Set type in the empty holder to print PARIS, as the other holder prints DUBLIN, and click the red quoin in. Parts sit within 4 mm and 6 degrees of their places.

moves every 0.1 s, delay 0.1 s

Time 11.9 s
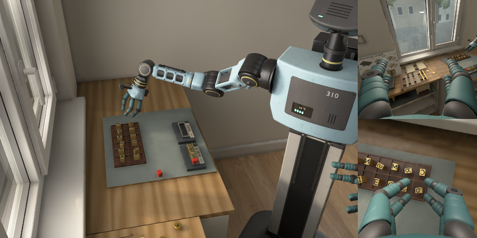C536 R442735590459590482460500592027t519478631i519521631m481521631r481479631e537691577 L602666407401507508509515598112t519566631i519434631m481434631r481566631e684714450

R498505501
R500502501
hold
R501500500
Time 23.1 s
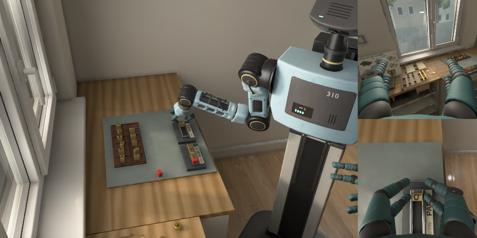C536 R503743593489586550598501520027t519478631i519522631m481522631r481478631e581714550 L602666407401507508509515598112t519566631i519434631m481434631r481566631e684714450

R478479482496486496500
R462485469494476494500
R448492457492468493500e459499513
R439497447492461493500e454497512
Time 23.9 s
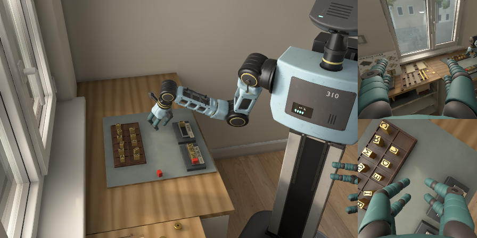C536 R472736566475593526563496577027t519478631i519522631m481522631r481478631e555712557 L602666407401507508509515598112t519566631i519434631m481434631r481566631e684714450

R437501438496455504500e457488499
R440503439497456506500
R443505441498457508500
R452506451499464508500
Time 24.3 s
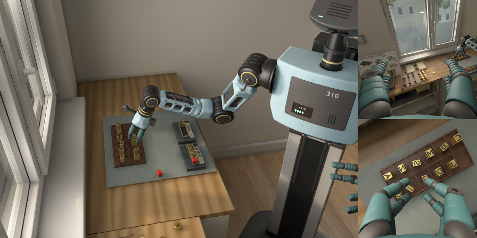C536 R450737544464593506516500599027t519478631i519522631m481522631r481478631e540708556 L602666406401507508509515598112t519566631i519434631m481434631r481566631e684714450

R464506462500472507500
R478506476499483506500
R490505488499491504500
R497503496
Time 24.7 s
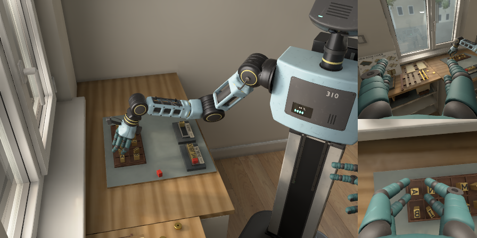C536 R438740531458590494485500599027t519478631i519522631m481522631r481478631e534706553 L601666406401507508509515598112t519566631i519434631m481434631r481566631e684714450

R500502499
hold
hold
R501500501
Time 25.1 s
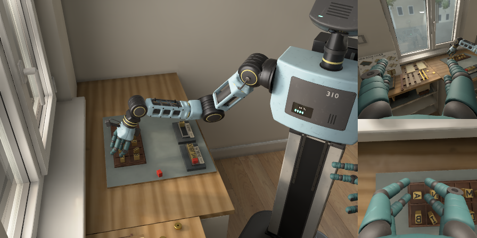C536 R437741531457590493484500599027t519478631i519522631m481522631r481478631e534706553 L602666406401507508509515598112t519566631i519434631m481434631r481566631e684714450

hold
hold
hold
R503505501
R504511501
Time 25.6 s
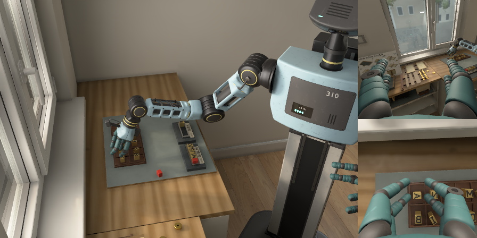C536 R437741531457590493484500599027t519478631i519522631m481522631r481478631e534706553 L602666407401507508509515598112t519566631i519434631m481434631r481566631e684714450

R504515501
R502515500t500506500i500495500m500496500r500505500
R502512500
R501509500t500506500i500495500m500496500r500505500
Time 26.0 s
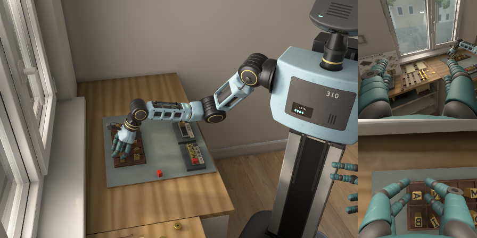C536 R438746531457590493484500599020t519482631i519519631m481519631r481481631e535707553 L602666406401507508509515598112t519566631i519434631m481434631r481566631e684714450

R501505501t500506500i500495500m500496500r500505500
R501503501t500506500i500495500m500501500r500501500
Rt500506500i500495500m500501500
Rt500506500i500495500
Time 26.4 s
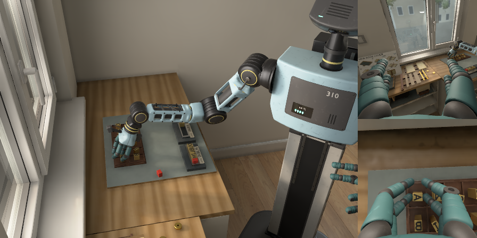C536 R438748531457590493484500599009t519489631i519514631m481519631r481482632e536707552 L602666406401507508509515598112t519566631i519434631m481434631r481566631e684714450

Rt500506500i500495500
Rt500505500i500495500
Ri500495500
Ri500495500
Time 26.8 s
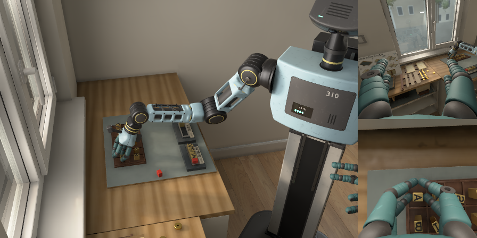C536 R438748531457590493484500599000t519495632i519509632m481520631r481482631e536707552 L602666406401507508509515598112t519566631i519434631m481434631r481566631e684714450

Rt500504498i500496498m500496499r500505498
Ri500495497m500494498r500506498
Rt500505497i500495497r500507498
hold
Rt500504499m500495499
R501498500t500504499e499498504
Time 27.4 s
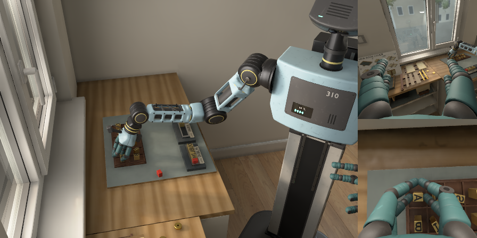C536 R438748531457590493484500599000t519496631i519508631m481519631r481484631e536707552 L602666407401507508509515598112t519566631i519434631m481434631r481566631e684714450

R501493500
R501487500i500495498
R503479501500499500500t500503498
R506473504501496500500
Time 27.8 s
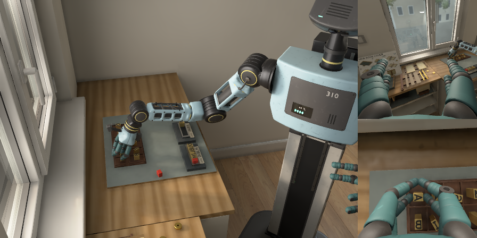C536 R438745531456590493484500599000t519496631i519509631m481519631r481484631e535706554 L601666407401507508509515598112t519566631i519434631m481434631r481566631e684714450

R517472512503489500500i500496498
R530475521505480499500
R547483533507469498500
R559491542508460497500
